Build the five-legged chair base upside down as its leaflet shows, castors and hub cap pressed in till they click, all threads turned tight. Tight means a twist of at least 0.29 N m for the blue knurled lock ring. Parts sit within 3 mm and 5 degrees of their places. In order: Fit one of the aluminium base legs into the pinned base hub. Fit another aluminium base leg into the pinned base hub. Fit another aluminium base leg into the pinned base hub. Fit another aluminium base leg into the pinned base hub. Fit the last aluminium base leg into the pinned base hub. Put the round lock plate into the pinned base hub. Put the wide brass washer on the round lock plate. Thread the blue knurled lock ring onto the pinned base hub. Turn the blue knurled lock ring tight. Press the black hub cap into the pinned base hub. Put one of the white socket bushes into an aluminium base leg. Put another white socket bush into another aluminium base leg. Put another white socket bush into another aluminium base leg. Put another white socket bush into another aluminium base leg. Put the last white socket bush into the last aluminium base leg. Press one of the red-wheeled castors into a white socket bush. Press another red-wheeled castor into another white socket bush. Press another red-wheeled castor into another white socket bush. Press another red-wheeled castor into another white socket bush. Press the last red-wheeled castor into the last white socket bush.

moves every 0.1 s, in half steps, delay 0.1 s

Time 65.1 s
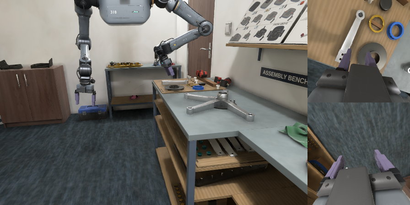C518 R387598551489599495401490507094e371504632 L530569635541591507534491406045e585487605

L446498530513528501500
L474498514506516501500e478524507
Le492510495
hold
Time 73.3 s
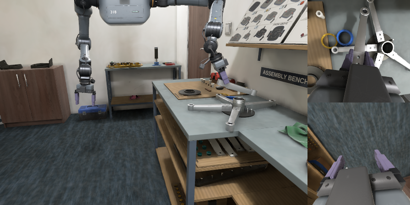C518 R387598551489599495401490507094e371504632 L597561517542591494488499401034e595449571

hold
L499498498
L500498500502498499500
hold
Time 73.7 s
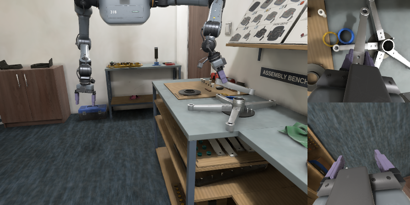C518 R387598551489599495401490507094e371504632 L596560518542591494488499401034e595449571

hold
B501500501
B509498506
B523496516
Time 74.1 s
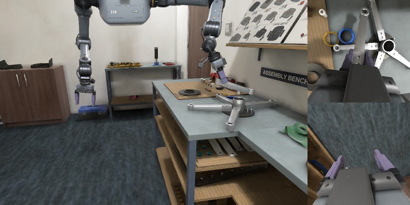C518 R387598551489599495401490507094e371504632 L596560518542591495489500401034e595449570

B537494526
B548493533
B552492536
B549492535
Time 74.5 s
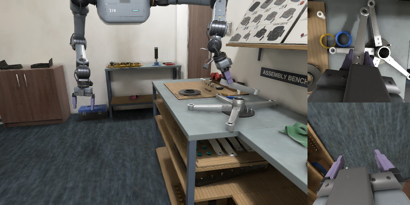C518 R392598527490599494401490498094e369504611 L603560512542591499498500400034e597449566

B541493530
B529495521
B513498509
hold
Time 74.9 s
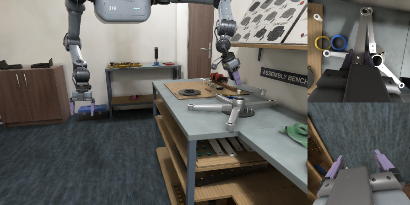C518 R398598504490599493401490490094e369504584 L610560507542591502506500400034e600449560

hold
hold
hold
hold
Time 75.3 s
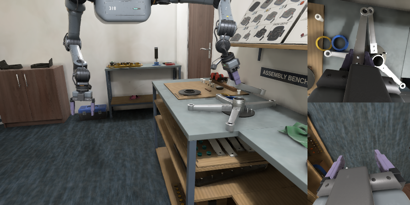C518 R398598506490599493401490491094e369504584 L609560508542591502505500400034e600449560

hold
L517504482504490491500
L537510462506480480500
L551514439506472472500
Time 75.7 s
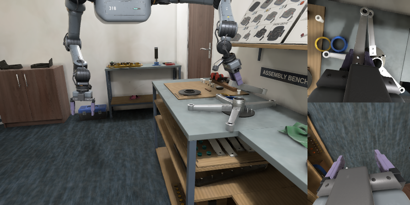C518 R398598507490599493401490491094e369504584 L612561506546589506511501401034e599450557

L558516435506470468500
L548512446505476471500
L533506462503482479500
L519502481501490487500
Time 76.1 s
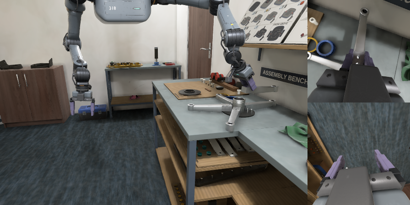C518 R398598506490599493401490491094e369504584 L623564494560577521531501405034e587459534

hold
hold
hold
hold
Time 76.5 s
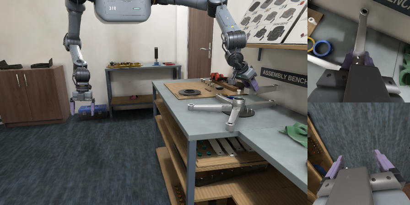C518 R398598506490599493401490491094e369504584 L624565492562575522533500406034e583462530

hold
L489516498502496499500
L481536496501494497500
L482550495499496498500
L494556499
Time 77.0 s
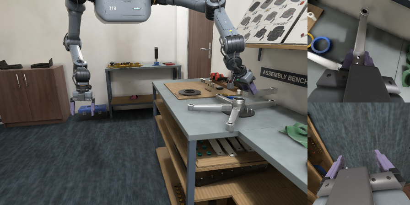C518 R398598506490599493401490491094e369504584 L622570491561575524536500407034e580465527

L503544501
L502528499
L497526499
L494538502
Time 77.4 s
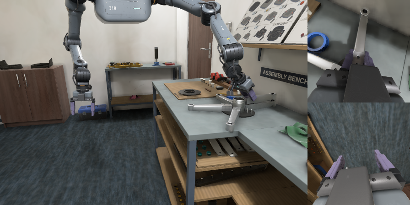C518 R398598506490599493401490491094e369504584 L622577491562574525537501407034e573472524

L495552503
L492562505
L492502503500500500500
L493502504502500499500
